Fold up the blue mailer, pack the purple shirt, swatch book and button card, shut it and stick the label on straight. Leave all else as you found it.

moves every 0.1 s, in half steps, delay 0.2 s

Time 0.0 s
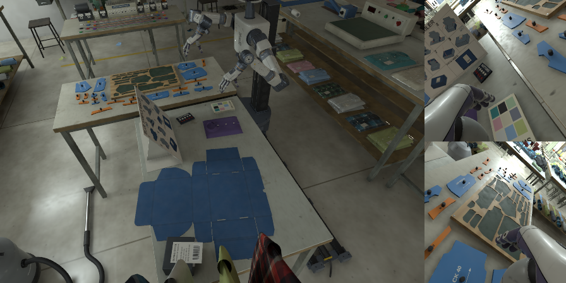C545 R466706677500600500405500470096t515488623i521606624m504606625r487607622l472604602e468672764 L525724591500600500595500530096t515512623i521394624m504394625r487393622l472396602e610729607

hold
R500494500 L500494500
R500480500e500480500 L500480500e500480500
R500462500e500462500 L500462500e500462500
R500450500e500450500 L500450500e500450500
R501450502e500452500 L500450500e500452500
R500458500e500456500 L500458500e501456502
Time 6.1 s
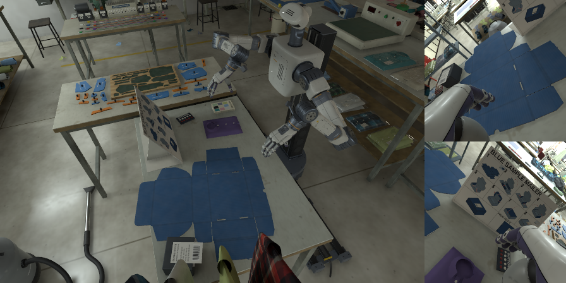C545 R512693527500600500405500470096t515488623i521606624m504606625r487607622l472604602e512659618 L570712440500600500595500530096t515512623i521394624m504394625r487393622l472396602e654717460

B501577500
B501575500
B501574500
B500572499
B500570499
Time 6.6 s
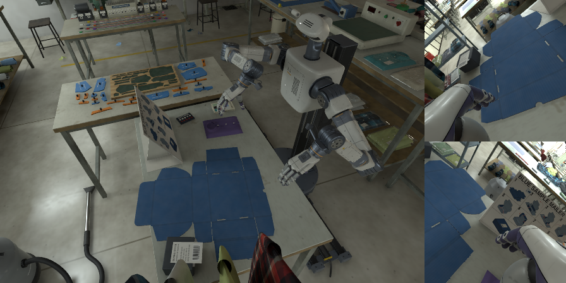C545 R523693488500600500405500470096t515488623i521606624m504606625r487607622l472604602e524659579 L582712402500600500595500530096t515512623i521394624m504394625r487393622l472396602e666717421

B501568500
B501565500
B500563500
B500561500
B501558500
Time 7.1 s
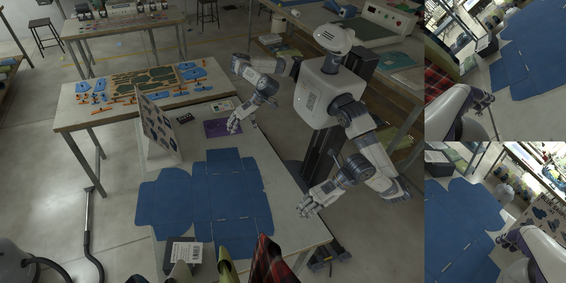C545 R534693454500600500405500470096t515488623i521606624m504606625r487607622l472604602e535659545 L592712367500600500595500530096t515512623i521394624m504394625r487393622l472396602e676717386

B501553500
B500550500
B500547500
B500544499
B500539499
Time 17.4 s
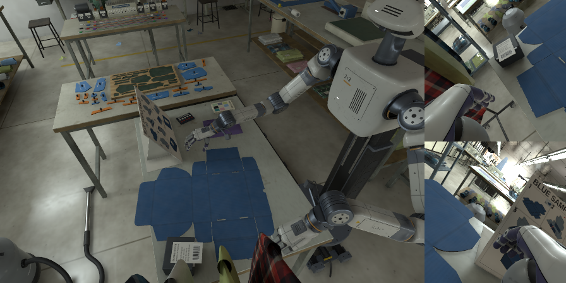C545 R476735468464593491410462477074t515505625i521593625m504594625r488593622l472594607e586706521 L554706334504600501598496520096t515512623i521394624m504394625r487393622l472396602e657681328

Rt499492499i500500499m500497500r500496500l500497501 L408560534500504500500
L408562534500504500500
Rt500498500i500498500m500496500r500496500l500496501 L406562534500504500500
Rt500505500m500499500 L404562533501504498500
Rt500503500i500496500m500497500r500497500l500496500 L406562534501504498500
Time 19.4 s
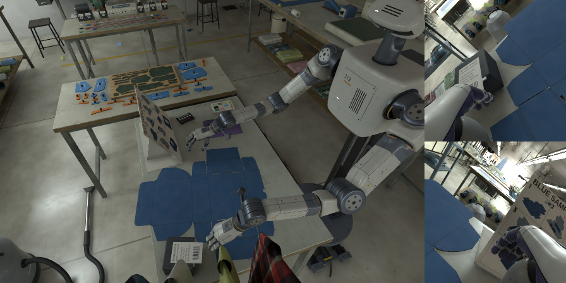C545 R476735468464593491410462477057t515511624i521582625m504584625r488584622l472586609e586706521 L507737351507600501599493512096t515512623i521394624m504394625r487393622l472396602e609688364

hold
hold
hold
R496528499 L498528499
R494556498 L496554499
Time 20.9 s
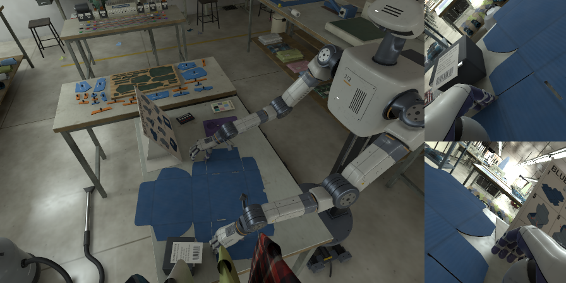C545 R479750465464593490410462476053t514515624i521582625m504583625r488584622l472586609e590710516 L511753355506600501599494514096t515512623i521394624m504392625r487393622l472396602e611695373

R546506508500492500500 L574504517501492498500e577538474
R544506507501492498500t500491501 L572504516501494496500m500504501e571536486
R544506507501492498500 L572504518501494496500
R543508509501492498500t500491500 L572504518501492496500
R546508508500492500500t500491500 L572504518503492497500
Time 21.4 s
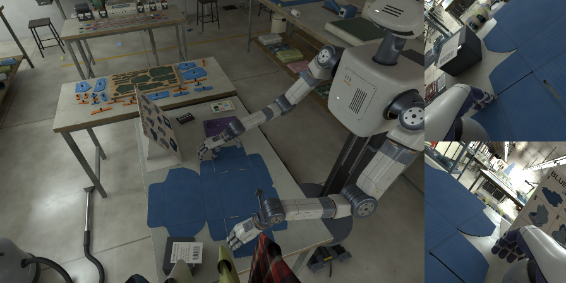C545 R489750466464593488412462471055t515513624i521582625m504583625r488584622l472586609e597712524 L527753358505600501598495519096t515512623i521394624m504392625r487393622l472396602e629707369

R546508508500492500500 L572504516503492497500m501504501
R546508506500492500500t500490500 L572504516501492496500
R546508506501492498500 L572504516501492498500m501504501
R546510506501494498500 L572504518501492498500
R546510508502494499500t500490500 L574504519501492496500m500504500
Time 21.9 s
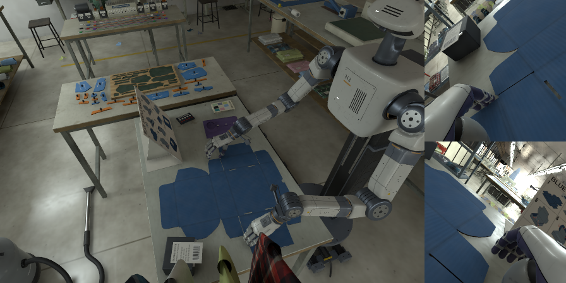C545 R500750468465592485414462465056t515512625i521582625m504583625r488584622l472586609e603713532 L545752363506600502596494526096t515512623i521394624m505393625r487393622l472396602e646714370

R544510507502492501500 L572504518501494496500
R544510505500492500500 L572504518501494496500m499504500
R546510506501492498500t501490499 L572504518501492496500m499503501
R544510507501492498500 L567504519501492496500
R530510505 L545504512
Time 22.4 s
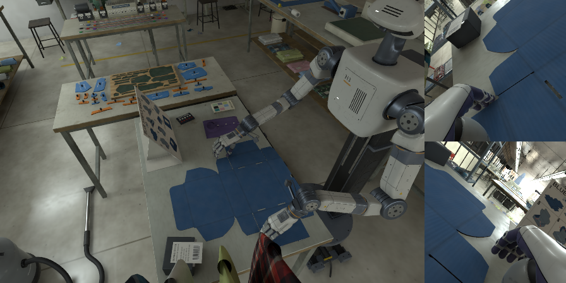C545 R510750469465592483417462460056t515512625i521582625m504583625r488584622l472586609e610713539 L562753367505600502595494532096t515512623i521394624m504395625r487393622l472396602e662717373

L522504505
Lm500503501
hold
hold
R506480500 L495474503501504498500i500501500r500501500
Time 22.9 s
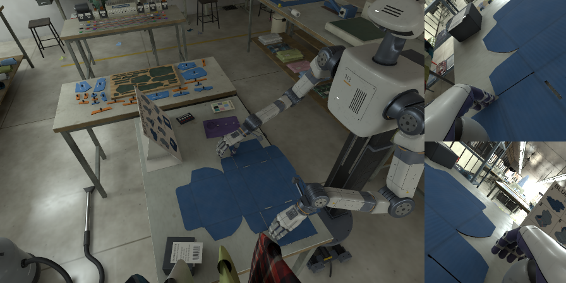C545 R515750470466593483418462458058t515510624i521582625m504583625r488584622l472586609e613712543 L569752369506600502594494534096t515512623i521394624m504394625r487393622l472396602e671718375

R513456500500498500500t500495500r500499500l500499500 L488450507501510498500t500499500m500502500r500505500l500503502
R542452494499494504500t500507501i500497500m500498500 L483450522500522500500t500491502i500504501m500502500r500502500l500502501
R575476487497490503500t500521499i500492499m500496499 L488478538500532500500t500487503i500507502m500504499r500503500l500502501
R600496483497488503500t501532496i500486499m500493499 L491498550501540502500t500499501i500502501m500502500r500501500
R604500482497488503500t500502500i500499500m500498500r500499500l500499500 L490502553501542502500t500502500i500502500m500502500r500503500l500501500
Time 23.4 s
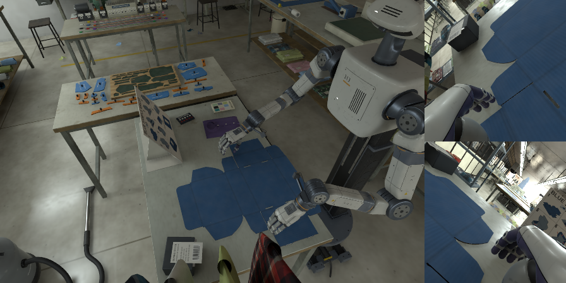C545 R517744470466592482419462456062t515506624i521582625m504583625r488583622l472585609e614711545 L567746371506600502596494528096t515510624i521396624m504397626r488397622l472398604e668717372

R602502481497488503500t500489501i500507501m500502501e573494522 L488504553501540502500m500501500
R602504481497488503500t499484502i500509501m500503501r500499500l500499500e573490522 L487502550501540502500t500498500i500503500m500503500r500504500l499500500
R602504481497488503500i500504500e576488519 L489502551501540502500t500491502i500503501m500502500l499499499
R604502482497488503500t500499500m500499500r500499500l500499500 L490502553501542502500t500497500i500503500m500504500r500504500l499499500
R604500482497488503500i500499500m500499500 L490502553501542502500t500496501i500503500m500502500r500502500
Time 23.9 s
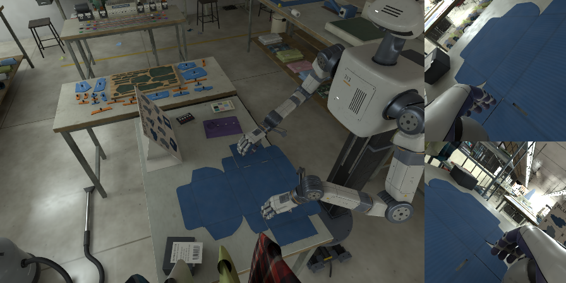C545 R544743465465591476425458449052t515514624i521581626m504581625r488582622l472583609e632710551 L564746384505600500599495491089t515505625i521401626m504401625r488401622l473404606e665716368

R602502481497488503500t500502500r500498500l500499500 L489502551501540502500t500484501i500509501m500505500r500503500l500501500
R602502481497486503500t500501500i500499500 L487502550501540502500t500500499i500502500m500503500l500501501
R602502481497486503500t500501500m500499500l500499500 L489504551501540502500t500504498i500502499m500504500r500504500l500502501
R602502481497488503500i500499500 L488502553501542502500t500508498
R602502481497488503500t500501500r500499500l500499500 L488502553503542503500t500500499i500502499m500503500r500504500
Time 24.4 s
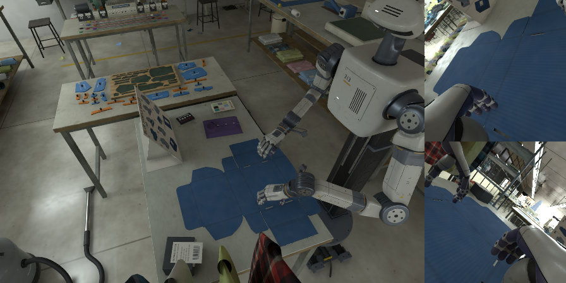C545 R567744461465589471431455443050t515515624i521580626m504580625r488580622l472582609e652706553 L562746396503600499592497461070t515492627i521409627m504406625r488405622l472405607e659714365

R602502481497488503500i500499500m500499500 L489502551503540503500t500498500i500501500m500501500l500503501
R598506482497488503500l500499500 L490506547501536502500t500490501i500506501m500503500r500502500
R577518482497490503500i500499500 L493516536499528502500t500498500i500501500m500502500
R551534482t500501500r500499500 L495528524500518500500t500492500i500505500m500502500
R526552483m500499500 L498540512502510501500t500502499i500498500
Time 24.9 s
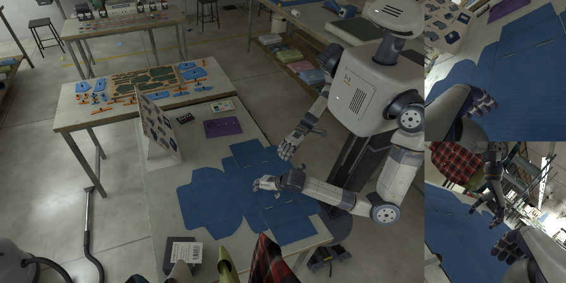C545 R594744456466587465439451438048t515515624i521579626m504579625r488579622l472581609e672698553 L559747409500600500572499430069t515495625i521412626m504410625r488409622l472408608e651712364

R503556482r500497500l500498500 L499542504i500498500l500501500
R472534481t500506499i500496499m500498499 L500530500
R451502483t500503500i500497500m500497500l500497500 Lt500502500m500499500l501500500
R450464487503504497500t500508499i500495500m500497500 Ll500499500
R463436493504508495500t500517497i500492499m500495499r500495500l500495500 Li500499500m500498501
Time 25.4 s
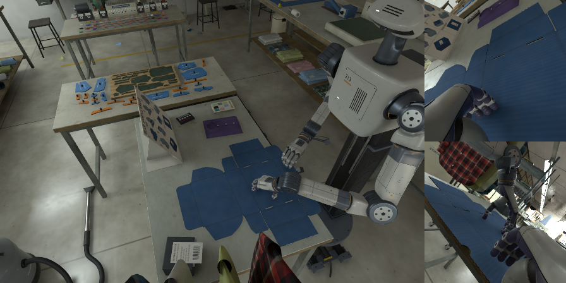C545 R596754451465586464441450437043t515518624i521576625m504577625r488577622l472579609e676699546 L558753412499600500567501426069t515495624i521411625m504412625r488409622l472409608e649712366

R464422489504512495500t500524495i500490498m500495499 Lm500498501l500501501
R453424483503512497500t499502500i500503500m500501500r499500500l500501500 Lt500501500l501500500
R436436478506512495500t499494501 Lm500497501l501500500
R425450477506512495500t499492501r500503500 Lt500502501l500499500
R420470475504512495500
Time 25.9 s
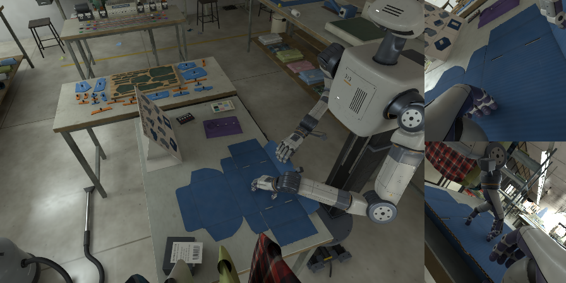C545 R586740449466589469435454440036t516521624i521570625m504573625r487573622l472576609e669705545 L558753412499600500567501426069t515495624i521410625m504411625r488409622l473409609e648713366

R418488475504512495500e428546449 Lt500504501
R419510477506512494500t498508499e432540448
R427524480507512492500t498509499e443532447 Lm501499500
R450524487t498509499e461520465 Lt501497500i500503500m501502500
R473514494503504497500t498509500e474508490 Lt501489499i500507500m500504500
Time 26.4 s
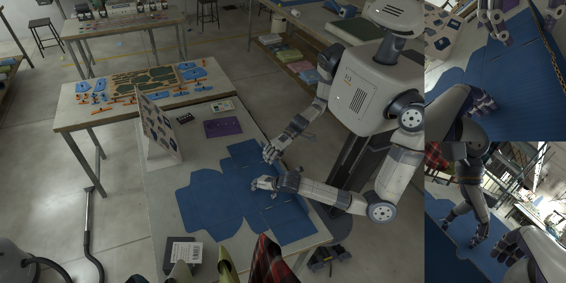C545 R569737444468592476427460445047t516513624i521575625m504575625r488575622l472578609e654715533 L558752412499600500567500426069t514494625i521410625m504410625r488409622l472408608e648713366

R488506498502502501500t498510500e487502502 Lt501480498i500511500m500506500
R496502501500502500500i500498500m500498500r500498500l500498500e495500503 Lt501482499
R506496502494508494500t500507499e505498506 Lt501488499i500503500m500504500
R517490505490514486500t501516497i500492499m500495499r500496500l500496500e511496505 Lt501494500i500499500
R531488508490518478500t503528492i500485497m500492498e523494499 Lt501498500i500498500m500498500
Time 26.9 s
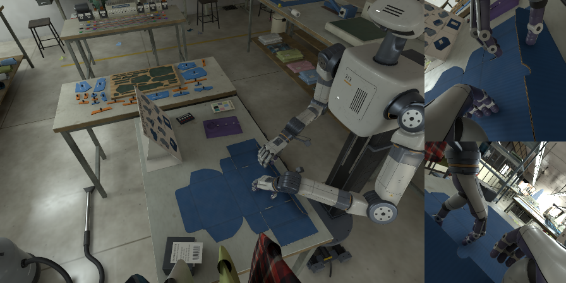C545 R565739443470593478424463447041t515518625i521574625m504574625r488574622l472577609e648718529 L558753411499600500567500426059t514490625i521417625m504414625r488409622l472408608e648713366

R544490507494518473500t502524493i500488497r500494500l500494500e524496497 Lt501500500i500496500
R551496505497516470500t501510498i500496500m500498500r500496500e513498500 Lt501501500m500497500
R551506505500514466500t499493503i500505502m500503501e501500504 Lt501502500i500495500
R542518505503510463500t499489504i500503502m500499501r500494500l500494500e492502498 Lt501503500
R532524504505508462500t499488504i500505501m500502501r500498500l500498500e479506494 Li500494500
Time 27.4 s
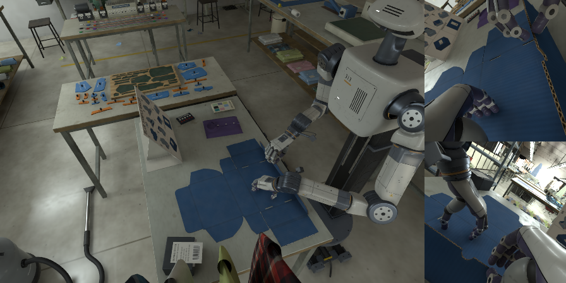C545 R573736444483595476412474459007t516542619i521560623m504566623r488568622l472570609e652717530 L558753412499600500567500426060t514490624i521417625m504413625r488409622l472408608e648712366

R520532502509508463500t499491503i500502501m500499501r500501500l500501500e463510493 Lm500498500
R512534502512508468500t499493502i500502501e452512494 Lt501503500
R504522501509506478500t500498500e464508495
R500510500t500501500
Li500495500
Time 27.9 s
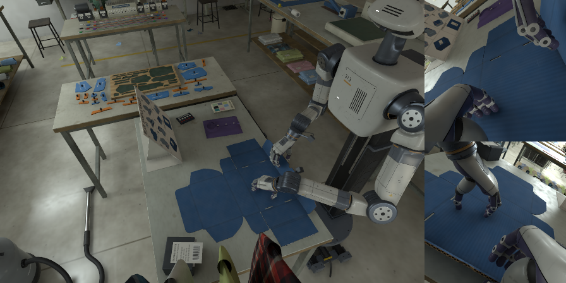C545 R582743445511598482406504467027t514525625i521567626m504568625r488567622l472569609e646718529 L558753412499600500567501426063t515492624i521416625m504411625r488409622l472408608e648713366

hold
hold
Rt500501500 Lt500503501
hold
R496502499t501502499
R494502498
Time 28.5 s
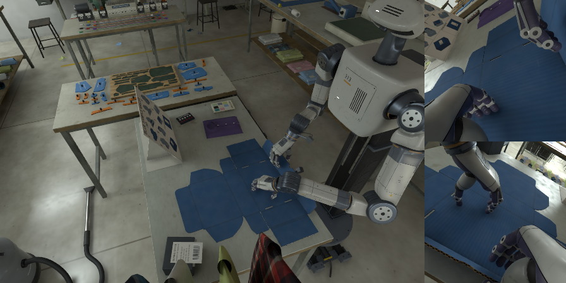C545 R583743446513598483406507467026t515526625i521567626m504567625r488568622l472569609e644719528 L558753412499600500567501426064t515492624i521415625m504411625r488409622l472408608e648712366

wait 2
Rt500501500
hold
Rt500499500i500494500m500495500r500495500l500495500
hold
Ri500494500m500495500r500495500l500495500
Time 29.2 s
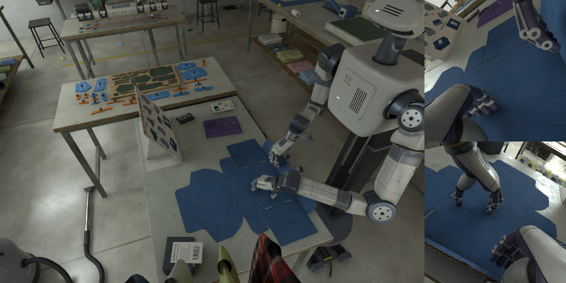C545 R582743446513598483406507467025t515527624i521567626m504567625r488568622l472569609e643719528 L558753412500600500567500426065t514492625i521412625m504411625r488409622l472408608e648712366

Ri500494499m500495500r500495500l501495500
Ri500494500m500495500r500495500l501495500
Rt500499500i500494500m500495500r500495500l500495500
Ri500495500m500495500r500494500l500496500
Ri500495499m500495500r500494500l500496500
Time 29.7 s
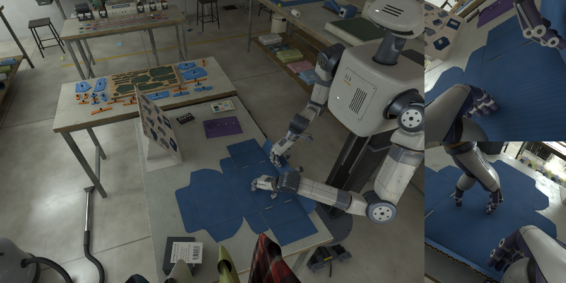C545 R582743446513598483406507467018t515526624i521558625m504560625r488561622l472562609e643719528 L558753412500600500567500426065t514492625i521412625m504411625r488409622l472408608e648712366

Ri500496500m500495500r500494500l500495500
Rt500505499i500498499m500499499l500495500
Rt501520495i499491496m500496497l500497500
Rt503535487i498482491m500492496r500496500l500495500
Rt505541480i498479488m501489495
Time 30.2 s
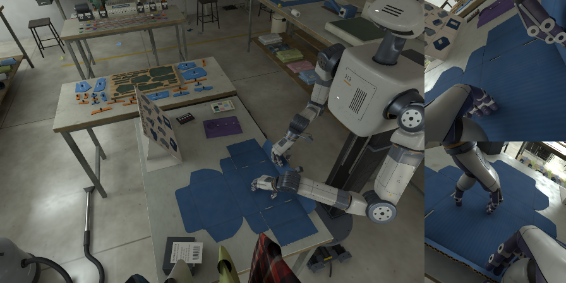C545 R582743446513598483406507467011t515526624i521552626m504552625r488551622l472554609e643719528 L558753412500600500567500426065t514492625i521412625m504411625r488409622l472408608e648712366

Rt505536481i498478486r501492496
Rt505536481i497474486m501488494r502490495
Rt505536481i497474485m499487494
hold
hold
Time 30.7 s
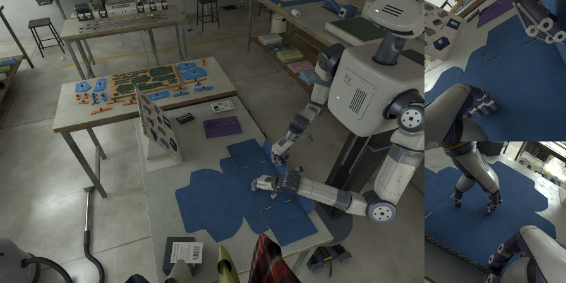C545 R582743445512598482406506467000t515536622i521549625m505551624r487551623l472549609e643719528 L558753412500600500567500426065t514492625i521412625m504411625r488409622l472408608e648712366

hold
R504512501 L509482490502494501500
R504518501 L519446481505490504500t500501500i500501500m500500501r500503500l500503501
R506522502 L540426460510488514500t501494500i500505501m500502501
R506526502 L565436438515486519500t501485499i500509500m500505500r500505500l500505501
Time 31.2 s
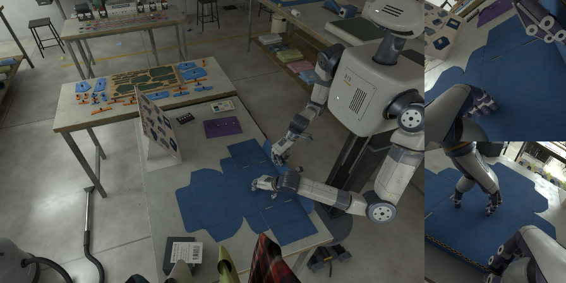C545 R581743445512598482406505467000t516535623i521548625m504549624r488549622l472549609e643719528 L558752412501600499568499426068t515493625i521411625m504410625r488409622l472408608e649712366

Rt505538479i497477487m501490494r501494497 L580452422517486520500t500498500i500503500e634480447
L584458419519486520500t500491499i500506499m500505499r500505500l500504500
L582460418518486522500t500504500i501500500m500504500l500502500
L583460421518486522500t500501500i500502500m500504500r500504500l500503500
L588472431518486522500e644430473
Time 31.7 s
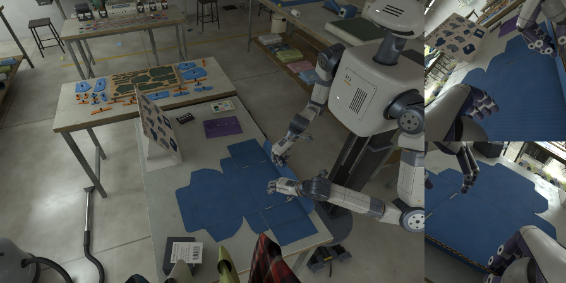C545 R581743445511598481406505467000t515535623i521547625m503550624r488549622l472549609e643719529 L573738398486598510574518435054t515486625i521418625m504416625r488415622l473414609e673708355

L592488447519486520500e643430498
L599514470518486522500e641438531
L597532490516486522500e626454560
L568534517512490514500
L529524536508492509500
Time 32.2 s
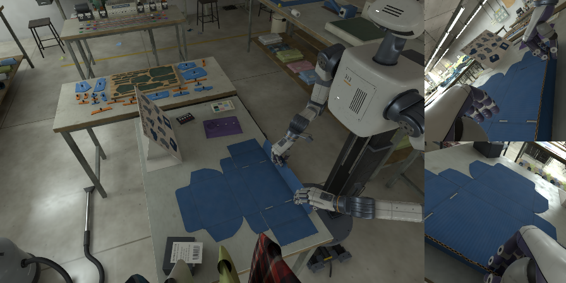C545 R581743445511598481406505467000t515535623i521547625m502550624r488549622l472549609e643719529 L594732384465591522575541448052t515486625i521420625m504419625r488419622l473417609e708692351

L487510550
L466504548
L447496523
L435494499
L425492492
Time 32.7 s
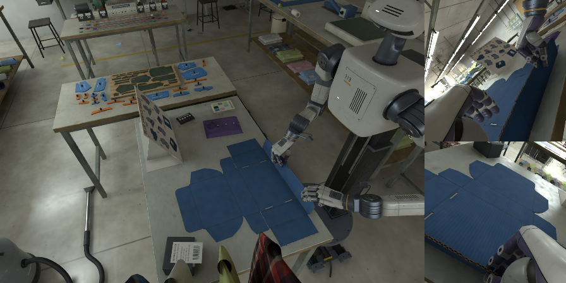C545 R581743445511598481406505467000t515535623i521547625m502550624r488549622l472549609e643719529 L600737392457587525574550456052t515486625i521420625m504419625r488419622l473417609e717693361

L422492501
L425492519
L431494535
L442496551e443548543
L453498563t499499499e454546555
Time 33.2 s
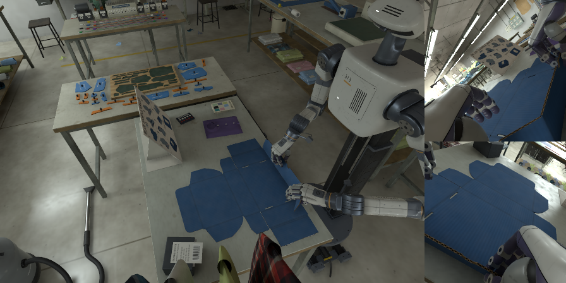C545 R581743445511598481406505467000t515535623i521547625m502550624r488549622l472549609e643719529 L583735394457587526574550455053t516488625i521420625m504419625r488419622l473417609e701703360

L471500573e470538562
L488502574t499498499e487530563
L506504575t500498500e505520564
L518504570e519512560
L523506555t501498501e525504547
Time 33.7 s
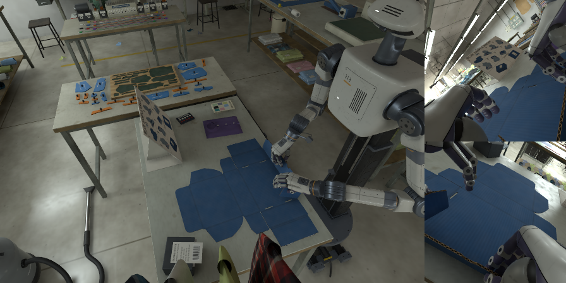C545 R581743445512598481406505467000t515535623i521547625m502550624r488549622l472549609e643719528 L574734409457587525574550455053t514488624i521420625m504419625r488419622l473417609e691713373

L520504536e522500530
L514504517e515498513
Lt502499500e507500504
Lt502500500
hold
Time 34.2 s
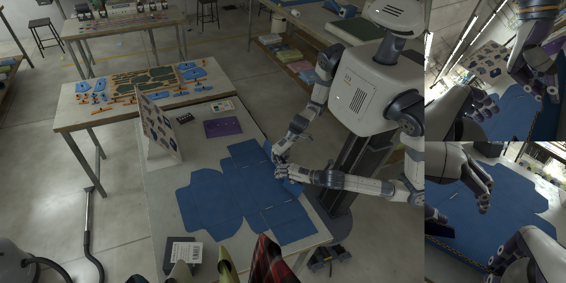C545 R581743445511598481406505467000t515535623i521547625m502550624r488549622l472549609e643719529 L578735420457587525574550455051t514486624i521420625m504419625r488419622l473417609e696715383

hold
Lt501501500
hold
L496502499t501502500
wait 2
Lt501501500
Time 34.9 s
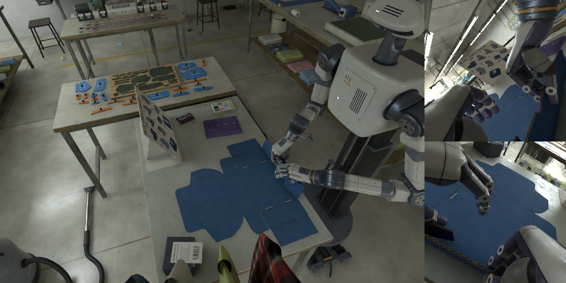C545 R581743445511598481406505467000t515535623i521547625m502550624r488549622l472549609e643719529 L579735421457587525574550455051t515486624i521420625m504419625r488419622l473417609e696715383

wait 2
L486468485500502500500
L473438466
L463436438499506498500t500501500e448500444
L460462419497508495500e444490422
L457482403497512495500t499500500e445480408
L456490397497512495500
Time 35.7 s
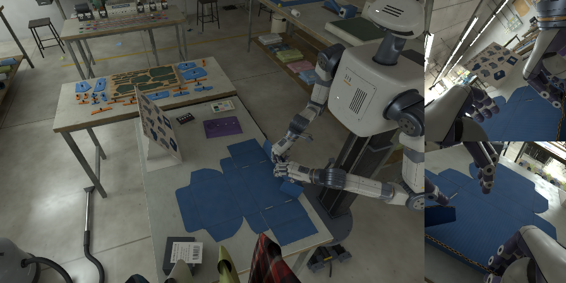C545 R581743445511598481406505467000t515535623i521547625m502550624r488549622l472549609e643719529 L575727415458587526574550454052t516487624i521420625m504419625r488419622l473417609e690715377

L455492394497512495500
L455494394497512495500
R504520501 L456496399497512497500
R504516501 L454502398498510499500e448478459
R502504501 L448514404503510503500e445490481
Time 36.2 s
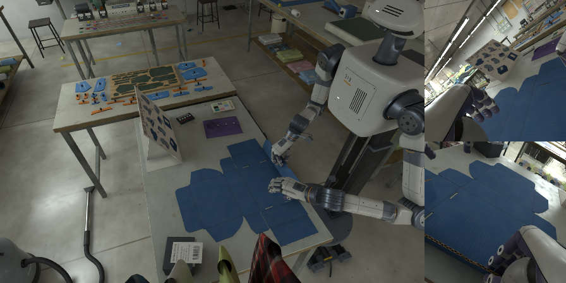C545 R581743445511598481406505467000t515535623i521547625m502550624r488549622l472549609e643719529 L566723393464589528571546446052t515487624i521420625m504419625r488419622l473417609e677709356

R500488500 L444530416510508509500
R496470499502502492500 L438544424514506515500
R492450498e457506485 L441558434517504520500
R492442498502500494500e438506489 L449566447519504520500
R490442499504500495500e440506486 L464574466517502520500
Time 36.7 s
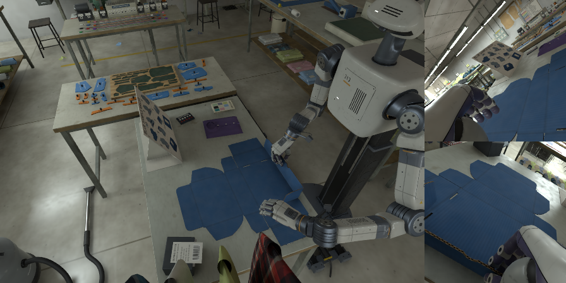C545 R581741445514598483406507467000t516536622i521548625m502549624r488549622l472549609e642719527 L552728369462586535564551443052t515487624i521420625m504419625r488419622l473417609e663707352

R490442499e452504473 L482580484515500519500
R492446498501500496500e451502475 L494580500514500517500
R497464497e462502486 L495554524
R498486499 L486524546503500503500
L482504559
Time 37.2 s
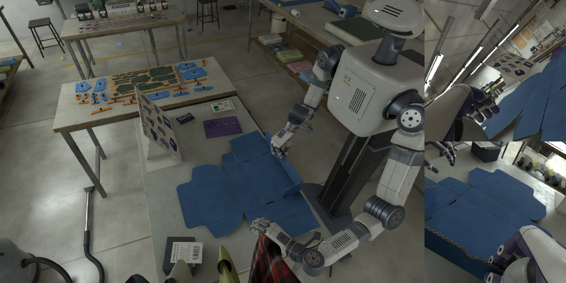C545 R579727444517597484406511467000t516537622i521548625m502549624r488548622l472549609e629721522 L544745361450572548552569450052t515487624i521420625m504419625r488419622l473417609e648709360

R501506502 L482500557
R506534502499500502500 L489498536
R511564504499500504500t504536480i497475486m503491495 L495498515
R515584505499500504500 L501496504
R515586505498500506500 L501496502
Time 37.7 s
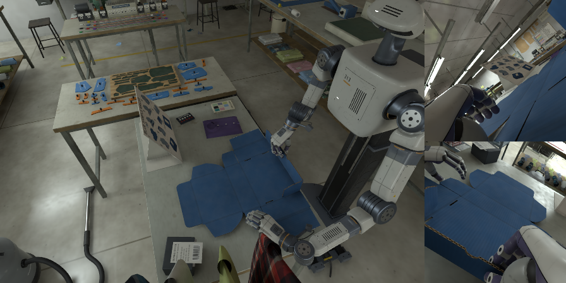C545 R579727445517597484406511467000t516537622i521548625m502549624r488548622l472549609e628720523 L540747373449571549551571451053t515487624i521420625m504419625r488419622l473417609e647712366

R511572504 L502496501t501499500
R506552502 L499492502
R502528501t504536480m497490494 L498472514498498499500
Ri497476487m497491495 L492452527495496496500
L486444540492496491500
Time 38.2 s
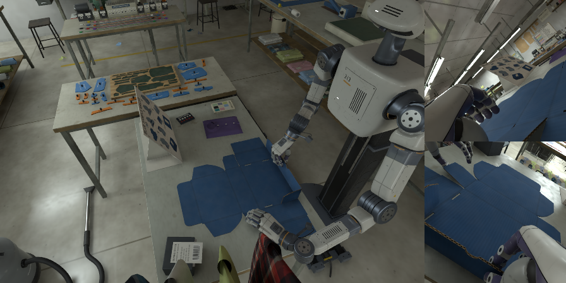C545 R582743445513597482406506467000t516536622i521548625m508548624r488547621l472549609e637718532 L541746374449571549551571451053t515488624i521420625m504419625r488419622l473417609e648713366

L478450550491498489500t501498500
L475464561489500488500
L473476569490500486500t500498500
L472492571490500486500
L470506570489500488500t500498500
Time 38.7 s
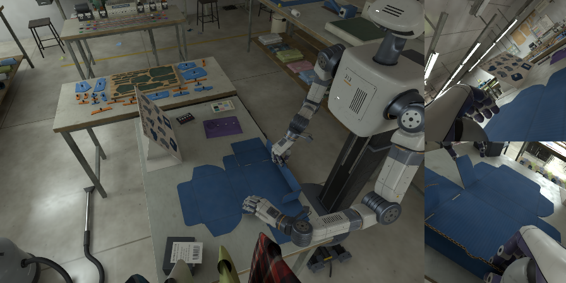C545 R582743445513597481406506467000t516536622i521548625m503548623r488547621l472549609e637718532 L538735383453577543557564448053t515487624i521420625m504419625r488419622l473417609e650713365

L471522566490500491500
L472534563490500491500
L477548554492500491500
L482556545
L489548530499500498500
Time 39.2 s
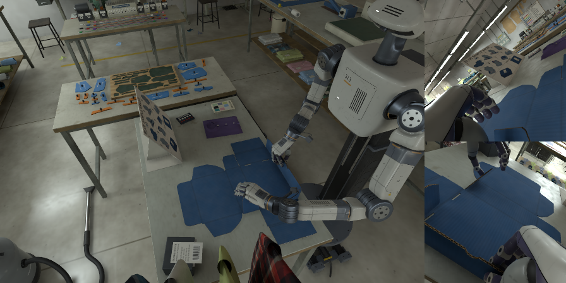C545 R582743445513597481406506467000t516536622i521548625m503548623r488547621l472549609e637718532 L532737400461585536562553443052t515486624i521420625m504419625r488419622l473417609e644713369

L493532517
L494516505
L496508501t501500500
hold
Lt500501500
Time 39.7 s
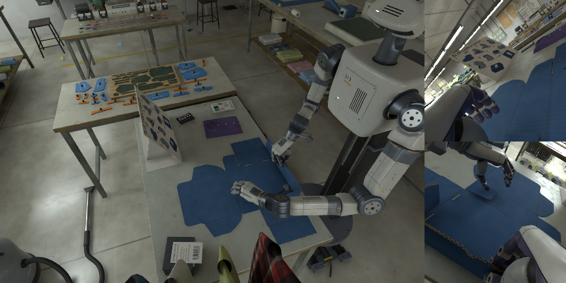C545 R582743445513597481406506467000t516536622i521548625m503548623r488547621l472549609e637718532 L529746407463586534564550442051t515485624i521420625m504419625r488419622l473417609e641714374

L498504499
Lt500502500
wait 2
L503460497500504500500
L510418495500508500500t500503500
L517392486500510500500
L526408477501510498500t500500501
